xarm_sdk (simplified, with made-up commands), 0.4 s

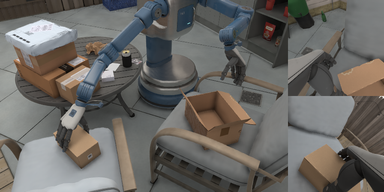R 436 -1161 520, 2 -9 -100, 26 -96 9, 136, tips 28 1 179, 32 169 168, 7 152 177, -17 148 172, -41 151 144. L 786 -243 651, 16 -55 -82, -38 -80 46, 122, tips 21 5 176, 30 -138 178, 6 -138 178, -18 -139 173, -39 -138 151. Camera 1397 -1426 1538, -61 48 -63, 65 76 -4
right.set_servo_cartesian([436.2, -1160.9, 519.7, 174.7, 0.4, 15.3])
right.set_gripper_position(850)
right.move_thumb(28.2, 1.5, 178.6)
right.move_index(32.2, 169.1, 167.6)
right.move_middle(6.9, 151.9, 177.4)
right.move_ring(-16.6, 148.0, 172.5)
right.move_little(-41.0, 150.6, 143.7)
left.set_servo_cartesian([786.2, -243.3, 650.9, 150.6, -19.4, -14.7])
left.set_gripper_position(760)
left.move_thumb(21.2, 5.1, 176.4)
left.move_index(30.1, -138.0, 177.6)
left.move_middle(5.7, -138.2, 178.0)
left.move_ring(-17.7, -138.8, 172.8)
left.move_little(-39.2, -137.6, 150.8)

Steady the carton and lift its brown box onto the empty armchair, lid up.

right.set_servo_cartesian([435.7, -1160.7, 513.5, 175.4, 0.3, 15.3])
right.set_gripper_position(765)
right.move_thumb(25.4, 22.5, 179.6)
right.move_index(32.2, 169.2, 167.8)
right.move_middle(8.0, 141.9, 178.8)
right.move_ring(-15.7, 138.2, 174.6)
right.move_little(-40.9, 150.7, 143.8)
left.set_servo_cartesian([786.2, -244.2, 650.5, 150.6, -19.4, -14.7])
left.set_gripper_position(763)
left.move_thumb(21.3, 5.2, 177.1)
left.move_index(30.1, -138.2, 177.6)
left.move_middle(5.7, -137.8, 177.9)
left.move_ring(-17.6, -138.4, 172.7)
left.move_little(-39.6, -139.7, 150.2)
